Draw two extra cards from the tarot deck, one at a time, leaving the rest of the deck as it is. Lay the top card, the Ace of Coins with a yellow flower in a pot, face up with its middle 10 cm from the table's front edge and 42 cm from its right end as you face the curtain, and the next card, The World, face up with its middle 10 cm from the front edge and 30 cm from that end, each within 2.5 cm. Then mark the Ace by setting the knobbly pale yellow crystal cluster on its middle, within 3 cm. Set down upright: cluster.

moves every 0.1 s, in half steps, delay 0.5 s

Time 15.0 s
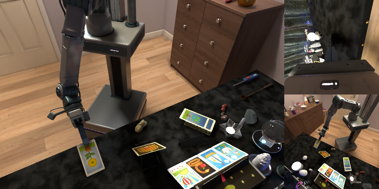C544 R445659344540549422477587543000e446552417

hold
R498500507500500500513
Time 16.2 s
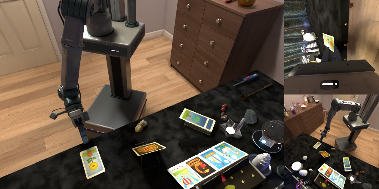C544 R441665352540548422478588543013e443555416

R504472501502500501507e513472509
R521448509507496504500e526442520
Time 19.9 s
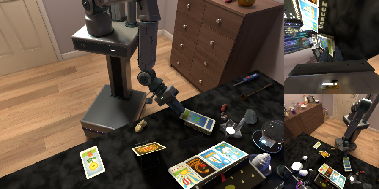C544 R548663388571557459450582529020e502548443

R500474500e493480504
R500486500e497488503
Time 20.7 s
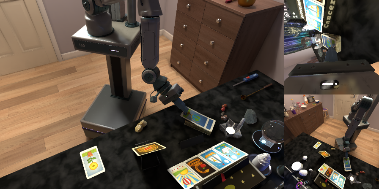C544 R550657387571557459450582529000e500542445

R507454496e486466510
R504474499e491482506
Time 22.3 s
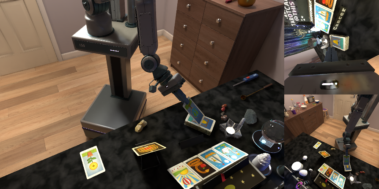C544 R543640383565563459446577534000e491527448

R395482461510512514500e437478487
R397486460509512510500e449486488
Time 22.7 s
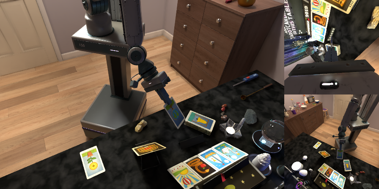C544 R521634376553575460440566545000e477517446

R400498457503512503500
R400502457500512500500
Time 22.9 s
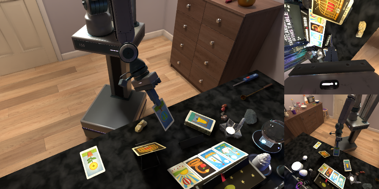C544 R510632372547579460439561550000e470515445

R400506457498512499500
R401512453495514497500
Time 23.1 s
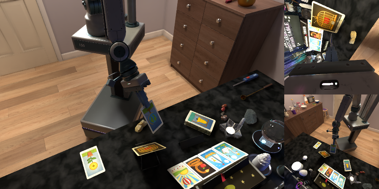C544 R499631368542582461440558555000e465514444

R403514453492514494500
R405518452489512490500
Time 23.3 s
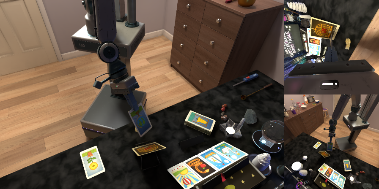C544 R488631364539583460441556558000e462514442

R405522450487512489500e449538463
R406526448484512487500e451544461
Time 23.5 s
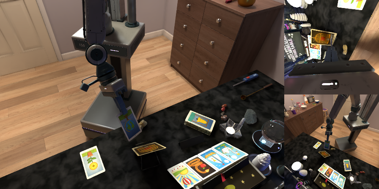C544 R477631360538582458444557561000e457515440

R409530449482512488500e446550460
R407532450480512487500e443558461
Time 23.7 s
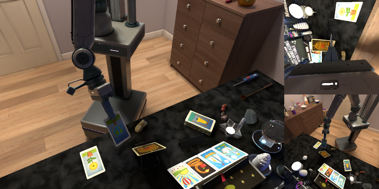C544 R467633355537580454449559562000e452518436

R409534449478512485500e441566463
R412538448476512486500e439574464
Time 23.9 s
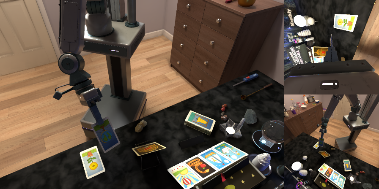C544 R456635350538577448454564561000e446522432

R415542450478512485500e440582466
R427548459481510488500
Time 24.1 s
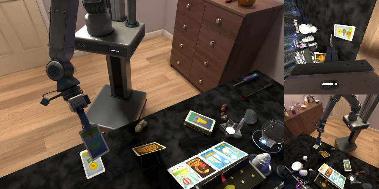C544 R447638344539571442460570559000e440527428

R445552471483508492500
R469554485490504494500
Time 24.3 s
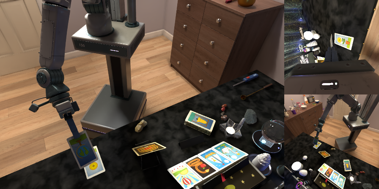C544 R437642339540564435466577555000e434534424

R487556497495502497500
R497552503
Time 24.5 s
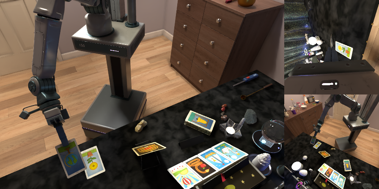C544 R427646333541556428472583549000e427542421

R499546504
R499530504
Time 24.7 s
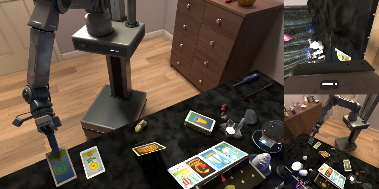C544 R421652330540550424476586545000e422551419

R499516502
hold
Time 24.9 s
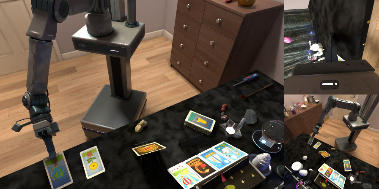C544 R419658330540548422478587543000e420557417

hold
hold
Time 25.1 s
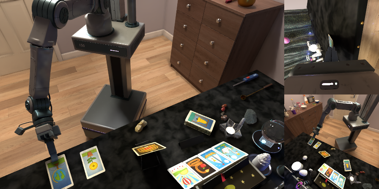C544 R419663330540548422478588543000e419561417

R496500507502500500513e508500498
R492500517e502492501
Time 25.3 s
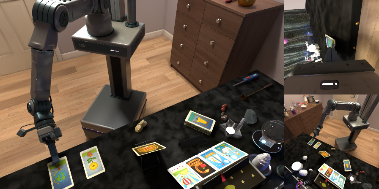C544 R419665330540548422478588543000e419563416

R485500529500500500500e493488504
R477500539
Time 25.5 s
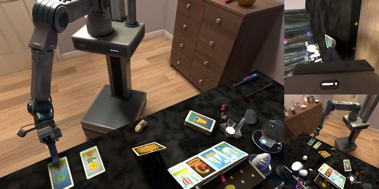C544 R419665330540548422478588543000e419563416

R482500534
R491498521
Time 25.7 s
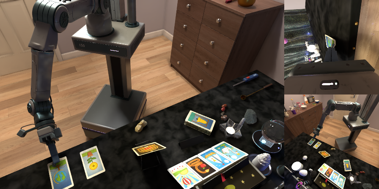C544 R418665331540549422478587543008e419563416

R496500509
hold
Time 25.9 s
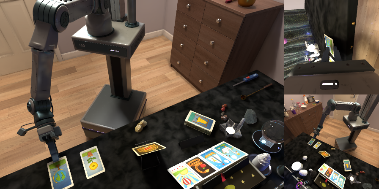C544 R417665333540549422478587543013e419561417

hold
hold
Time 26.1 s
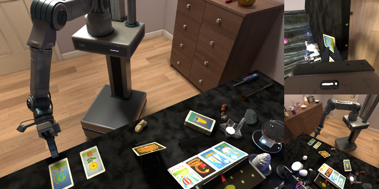C544 R415665338540548422478587543013e417560417

R502486501
R509470504500498502500
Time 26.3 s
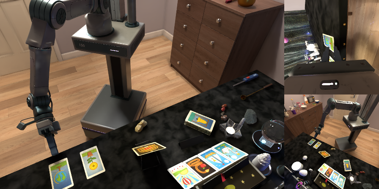C544 R415665339540549422478587543013e417560417

R526444512504492509500
R545426522508484515500e546416517
R565432529509478520500
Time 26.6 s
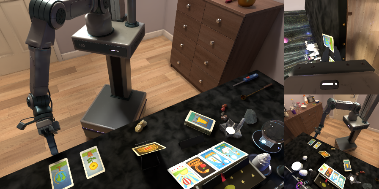C544 R415665339540549422478587543013e417560417

R579452535510476524500
R584474538509476527500
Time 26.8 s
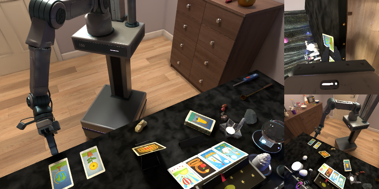C544 R415663339540549422478587543013e417557418

R587486540509476529500
R589494541508480531500
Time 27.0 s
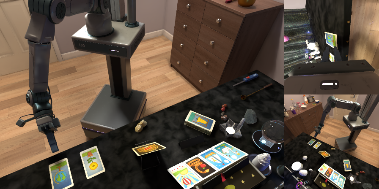C544 R418657340541552425472585544013e422548420

R593494542508482533540e590458529
R594496544506486533540e598462535
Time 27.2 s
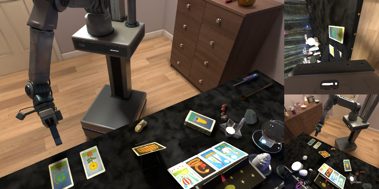C544 R426650344543558430462581544013e429539422

R594498544506490533540e599468541
R592502545506498533515
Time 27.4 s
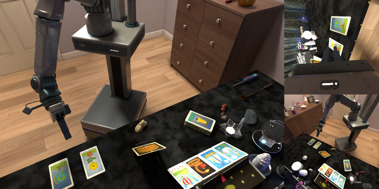C544 R435648348542564436451575543013e436534424

R593502542506504533500
R591504543506508533500
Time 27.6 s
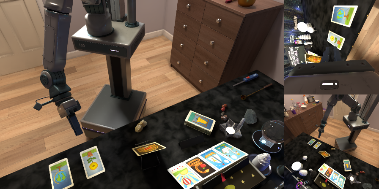C544 R445647352539571441439568541014e445529427

R589506543506512533500
R587508542506518533500
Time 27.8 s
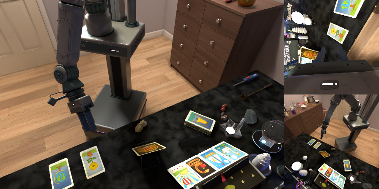C544 R455647357532577445429558540053e456526431

R585510540508522531500
R578512540509524529500
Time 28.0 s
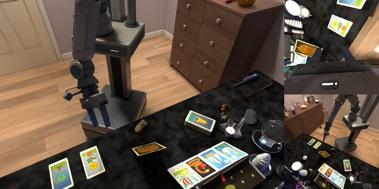C544 R465647361523582447423548541068e468524436

R572512537509524527500e546526519
R569512536509524527500e532530504
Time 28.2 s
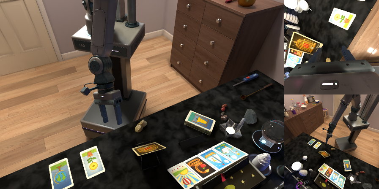C544 R474648365511585449419537545068e480524443

R562512534510522524500e521534493
R542508526508516516500e512528491
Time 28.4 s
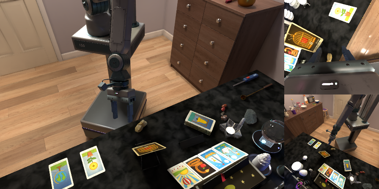C544 R484649370497587451418526551068e490525448

R520504515504510507500
R506502507
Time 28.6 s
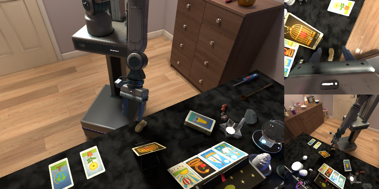C544 R492650373484588455421516559068e495528451

R502500501
R500500498500500502500
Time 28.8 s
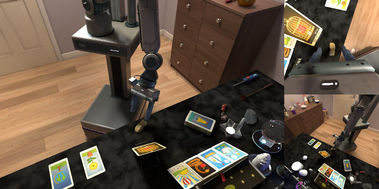C544 R500651377472587460425506566068e498532450

hold
R498500500500500500500
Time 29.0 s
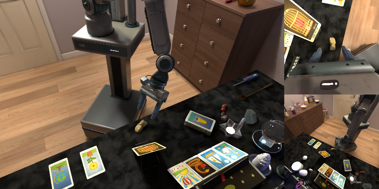C544 R504652379465587464429501570068e498534450

hold
hold
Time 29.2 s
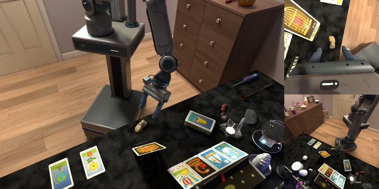C544 R504652380465587465430500571068e499534450

R495502497500498500500
R490508494500496500500
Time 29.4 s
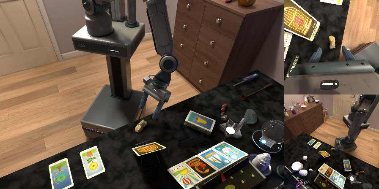C544 R504652380464586465430500571068e499534449

R481524490500496500500
R478540485500496500500
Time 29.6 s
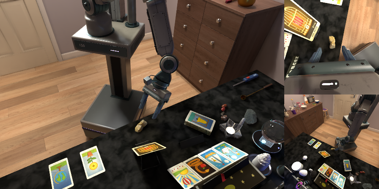C544 R504652380464587465430500571068e499534450

R476552479
R478554477
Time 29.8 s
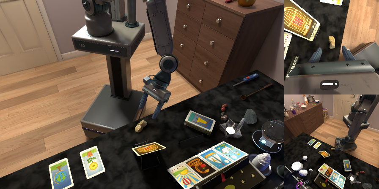C544 R504652380464587465430500571068e499534449

R480546480
R486532485
